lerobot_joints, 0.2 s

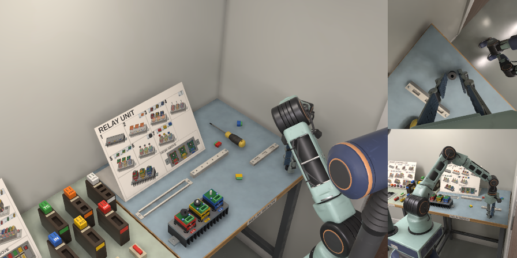R joints 3 52 -46 95 45 53 48, 471 -302 26, 1 0 -100, -92 40 -1, 34. Torso joints 366. Base. Camera -337 883 1382, 58 -49 -65, -62 -78 4
{"j1.pos": 3.3, "j2.pos": 51.7, "j3.pos": -45.5, "j4.pos": 94.5, "j5.pos": 44.6, "j6.pos": 53.0, "j7.pos": 47.6, "grip.pos": 25, "t1.pos": 365.5, "forward.pos": 0.0, "left.pos": 0.0, "turn_left.pos": 0.0}

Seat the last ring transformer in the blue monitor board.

{"j1.pos": 3.3, "j2.pos": 51.7, "j3.pos": -45.5, "j4.pos": 94.5, "j5.pos": 44.6, "j6.pos": 53.1, "j7.pos": 47.6, "grip.pos": 14, "t1.pos": 365.5, "forward.pos": 0.0, "left.pos": 0.0, "turn_left.pos": 0.0}
